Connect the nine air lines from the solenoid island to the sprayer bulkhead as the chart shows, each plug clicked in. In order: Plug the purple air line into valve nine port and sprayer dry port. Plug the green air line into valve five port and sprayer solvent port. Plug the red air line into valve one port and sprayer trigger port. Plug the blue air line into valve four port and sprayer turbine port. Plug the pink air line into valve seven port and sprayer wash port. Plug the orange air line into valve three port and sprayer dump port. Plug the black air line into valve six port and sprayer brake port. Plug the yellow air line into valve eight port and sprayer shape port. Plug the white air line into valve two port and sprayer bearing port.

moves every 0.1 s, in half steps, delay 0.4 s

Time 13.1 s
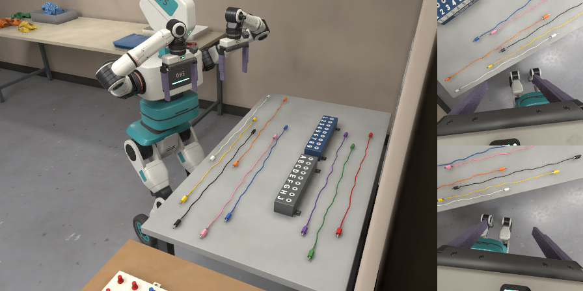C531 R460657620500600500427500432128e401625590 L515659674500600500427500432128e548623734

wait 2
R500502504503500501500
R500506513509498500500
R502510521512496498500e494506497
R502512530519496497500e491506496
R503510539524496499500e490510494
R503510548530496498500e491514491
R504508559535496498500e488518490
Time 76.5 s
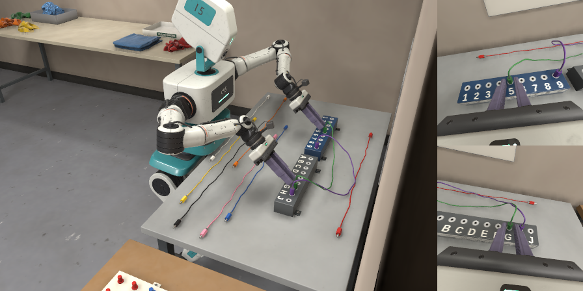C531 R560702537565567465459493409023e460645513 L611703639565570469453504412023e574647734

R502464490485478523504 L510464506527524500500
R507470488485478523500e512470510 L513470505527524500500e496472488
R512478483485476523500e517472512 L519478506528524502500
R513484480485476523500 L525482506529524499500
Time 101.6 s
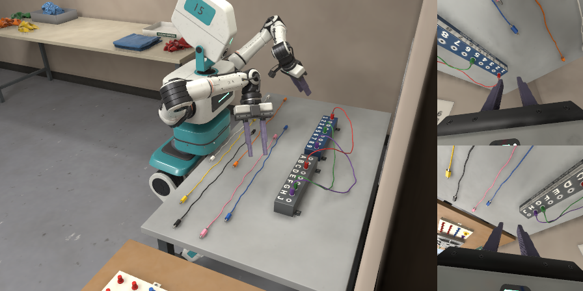C531 R532678535509582443599500515040e467616527 L597678667550582528452500588039e566618724

R500474500e500472500 L500472500e496470502
R500460500e500460500 L500462500e498460501
R500452500e498456501 L500452500e498458501
R500450500e498458501 L499450498e498458501
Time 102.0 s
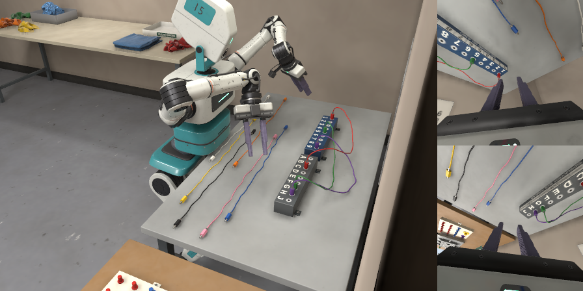C531 R532676535509582443599500515040e467615527 L597676667550582528452500588039e565616724

R500456500e500460500 L499456498e498460501
R500462500e500462500 L500460500e500462500
R500466500e502462499 L501464502e501464502
R500462500e500460500 L500462500e501462502
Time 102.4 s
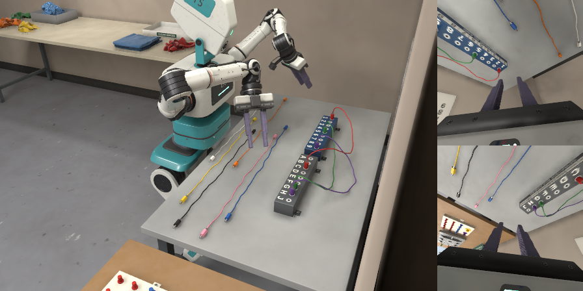C531 R532665535509582443599500515040e467606527 L597665667550582528452500588039e565607724

R500460500e500460500 L500462500e500460500
R500462500e502460499 L500464500e500460500
R500462500e502460499 L500462500e500460500
R500460500e500460500 L500460500e500460500
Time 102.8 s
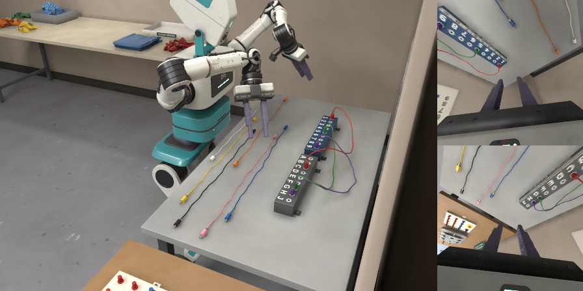C531 R532656535509582443599500515040e467597527 L597656667550582528452500588039e565598724

R500462500e500460500 L500462500e500460500
R500470500e502462499 L500470500e503462501
R500484500e504476498 L500484500e503476501
hold
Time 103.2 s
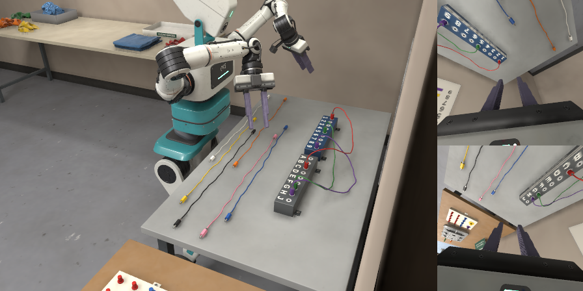C531 R532647535509582443599500515040e467588527 L597647667550582528452500588039e565589724

hold
hold
hold
hold
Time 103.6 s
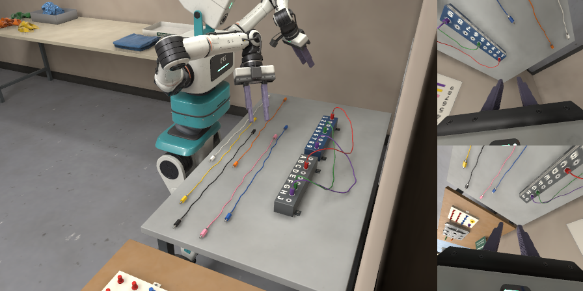C531 R532644535509582443599500515040e467583527 L597645667550582528452500588039e565584724

B496500500
B484500500
B468500500
B455500501
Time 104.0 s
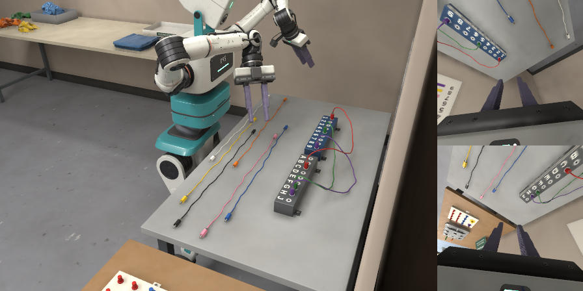C531 R532644535509582443599500515040e467583527 L597644667550582528452500588039e565584724

B450500501
B452500501
B461500500
B475500500
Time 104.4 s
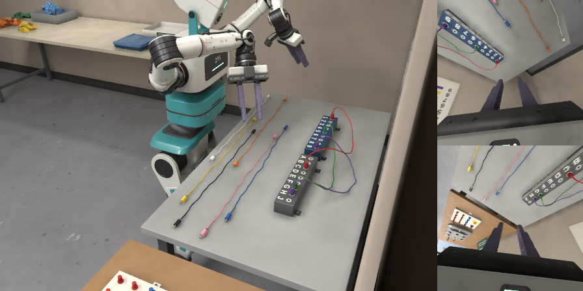C531 R521644540509582443599500515040e456583532 L586645673550582528452500587039e554584729

B491500500
hold
hold
hold
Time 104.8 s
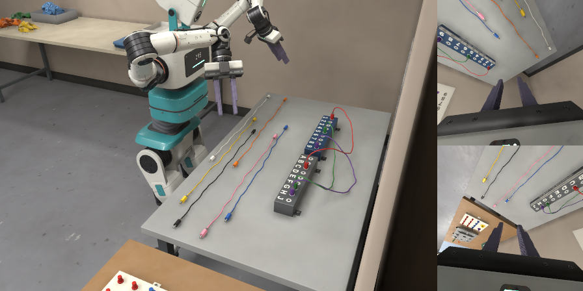C531 R504644549509582443599499515040e440583540 L569644681551582528452501588039e538584737

hold
hold
hold
E500504
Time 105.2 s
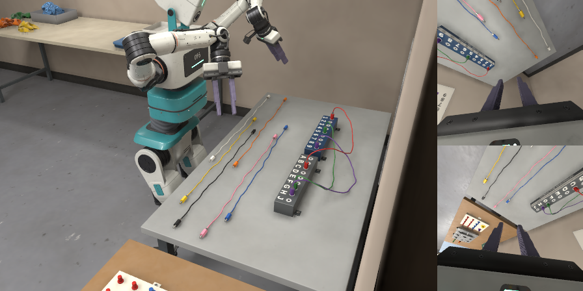C531 R505644548509582443599500515040e441583540 L571644681550582528451500587039e538584737

E500520
E500545
E500563
E500561
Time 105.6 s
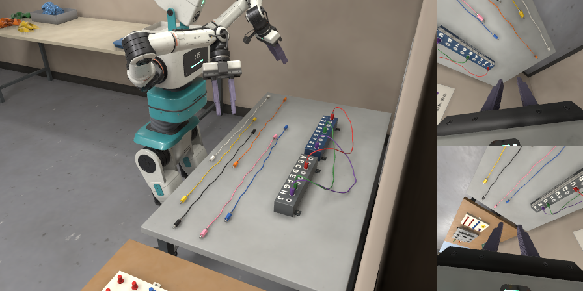C531 R505644548509582443599500515040e441583540 L570644681550582528452500587039e538584737

hold
hold
hold
hold
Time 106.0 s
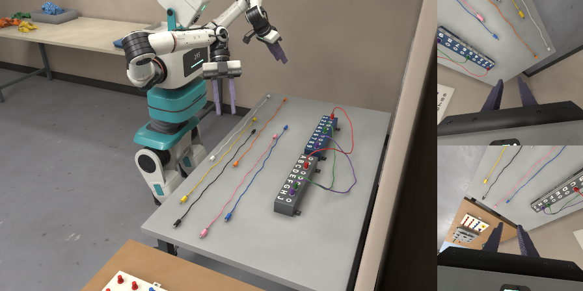C531 R505644548509582443599500515040e441583540 L570644681550582528452500587039e538584737

hold
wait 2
R501522488498506501500 L503522496502494499500
R501546475496510502500 L505546493504488498500
R502566463496514500500 L509564487503484496500
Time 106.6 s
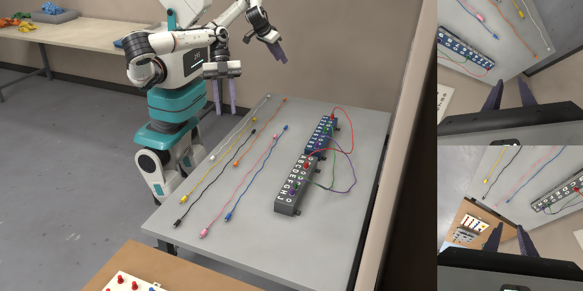C531 R505644548509582443599500515040e441583540 L570644681550582528452500587039e538584737

R499576458496518500497 L511576486503480496497
R500584453494520501500e531528490 L511584486505478496500e530518434
R501588453494522501500e534530492 L510590484505478496500e529524428
R501590453493522499500e536538491 L510590484505476496500
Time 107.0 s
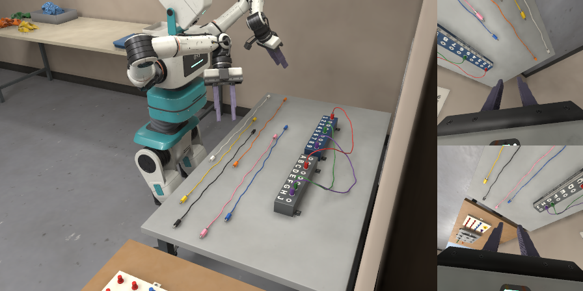C531 R505653544504580441600500508040e444587538 L571653679549581533445499583039e542586731

R500590451493520499500e536542491 L510590484503476496500
R501590453494520501500e536546491 L509590482503478496500
R501590453494520501497e534564488 L509590482504478494500
R501590453493520499500e529572486 L509590482504478494500
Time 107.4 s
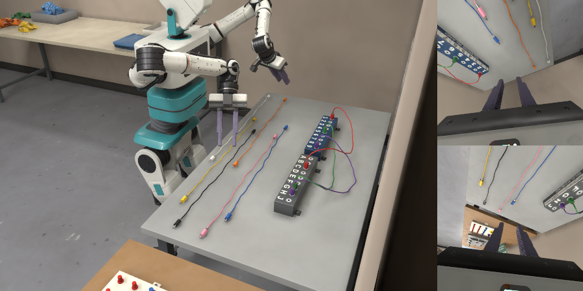C531 R505673533493577437600501490037e451594536 L574673676544577545430498571036e549592714

R500590453495520498500e526578489 L507588483503478496497
R500586455496520500500e524570495 L508586485503480496500
R501580457494518501500e521570498 L508582485503482496500
R501566466495514498500e516560501 L507566488503486496500
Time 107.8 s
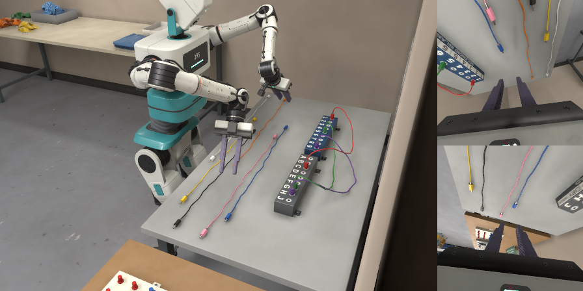C531 R505693522482574435597501474034e459608534 L576693672538574556418499557036e554604699

R498550474497510499500e510542502 L505550491501490497500
R501528484 L502530495499494498500
R503514492499502498500 L500516496499496498500
R501508497 L501508497
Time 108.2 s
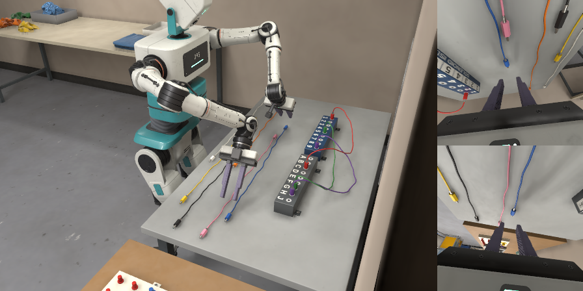C531 R505713512471571436591500460034e465623534 L578712669531571564410499544036e554619687

R501506497 L502504499
R500502500500500500500 L500502500500500500500
L500500500
hold
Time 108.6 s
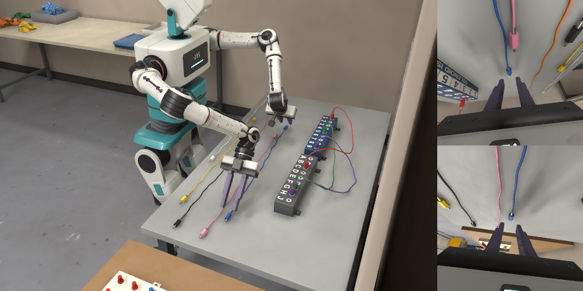C531 R505716510470571436591500458034e466627534 L578716668529571565409500541033e554623684

R500500500
R500502500500500500490 L500502500500500500491
R497514499 L499512503
R497526499 L499522503
R497528499500498500500 L498526501
R499522498e500520500 L500522500e502522504
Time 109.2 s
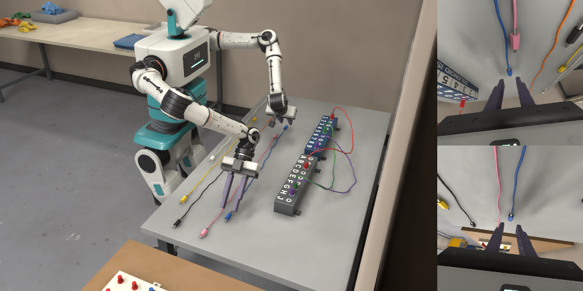C531 R505716510470571436591500458034e466627534 L578716668529571565409500541033e554623684

R500520500e497524499 L500518500e503524505
R500518500e497522499 L500518500e501524506
hold
L500504500
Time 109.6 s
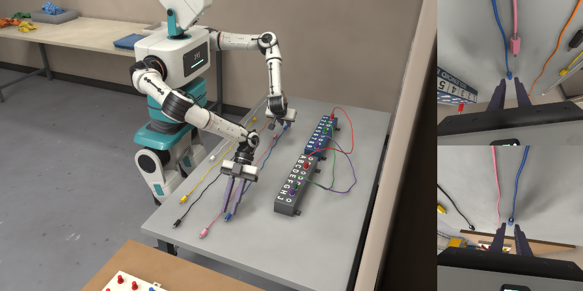C531 R505721510471571436591500458024e466631534 L578721668529570565409500541024e554628684

hold
R499502498500500500476 L500500500500500500476
hold
hold
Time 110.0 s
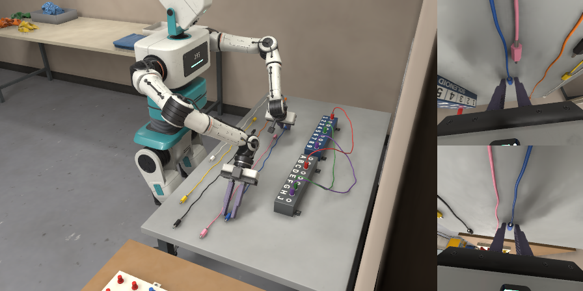C531 R505723510471571435591500458024e466633534 L578724668529571565409500541024e554631685

hold
hold
hold
R503490501502502499500 L502488495497500499500
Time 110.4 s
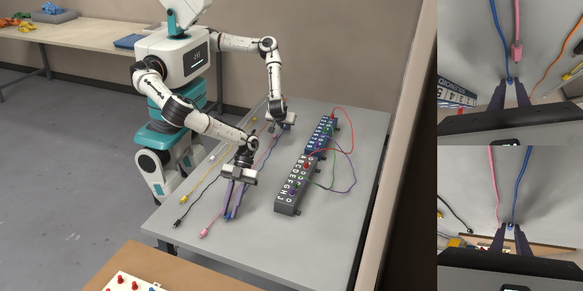C531 R505723510471571436591500458018e466633534 L578724669529571565409500541015e554631685

R509468505502504495500 L503466488495496498500
R522442514504506489500 L506442486490492498500
R534426524506512486500 L515428490487488495500
R542424531506516481500 L530424498480484492500e507442546
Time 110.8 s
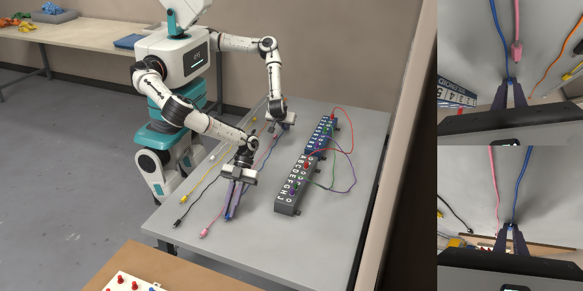C531 R505723510470571436591500458014e466633534 L578723668529571564409501541014e554630685

R552428539508520476500 L543428510475482490500e507442564
R560432544509522473500 L552432519473480491500e505452573
R561438548509522473500 L556438524473480491500e501462575
R561442548508520471500 L557442526473480491500e498468572
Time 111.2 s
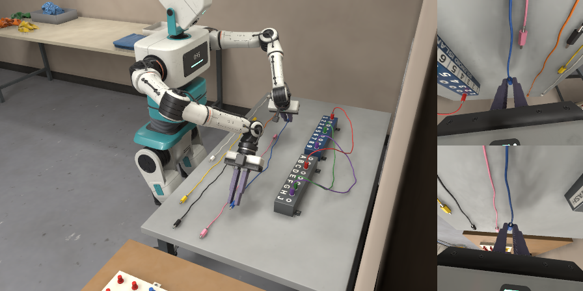C531 R512708515474577441586491450014e464626533 L582708666527577558406509532014e556620692

R560444546510520471500 L557444526472480489500e494472570
R562444545511520472500 L558444527472480489500
R561448543511522472500 L560446526472480489500
R562450541511522472500 L561450524474480488500
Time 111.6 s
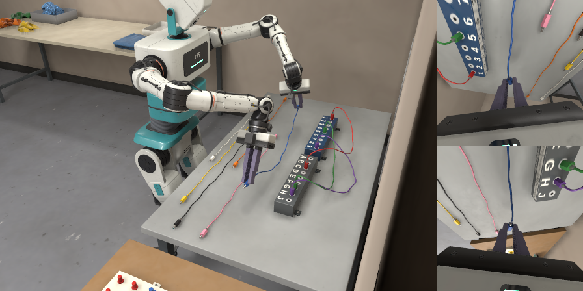C531 R527692526484586452572477434014e468620536 L595692672525587543403522512014e556610709

R562454536510520471500e516482514 L561454519472480489500
R563458534508520471500e518478518 L559456516472480489500
R562462527508522471500 L560462513472480489500
R562466521510522471500 L559466507472480489500
